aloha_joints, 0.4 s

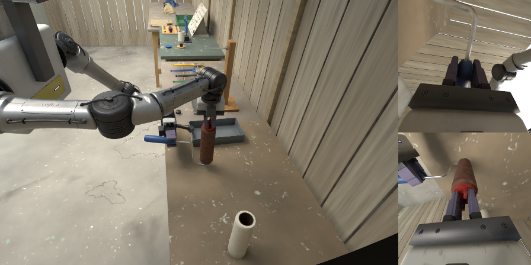R joints 88 1 -81 44 83 -93 -51, 677 -7 243, 1 3 -100, 100 6 1, 16. L joints 31 27 -48 93 123 -33 10, 529 5 127, 24 -97 1, 0 1 100, 28. Torso joints 384. Base. Camera 652 -710 753, -1 78 -62, 100 5 4
[0.545, 0.468, -0.838, 1.618, 2.142, -0.576, 0.167, 0.29, 1.539, 0.014, -1.421, 0.765, 1.453, -1.625, -0.890, 0.17, 0.384, 0.000, 0.000, 0.000]

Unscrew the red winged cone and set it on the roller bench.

[0.555, 0.474, -0.847, 1.623, 2.135, -0.573, 0.181, 0.01, 1.552, 0.002, -1.445, 0.742, 1.476, -1.629, -1.847, 0.01, 0.381, 0.000, 0.000, 0.000]
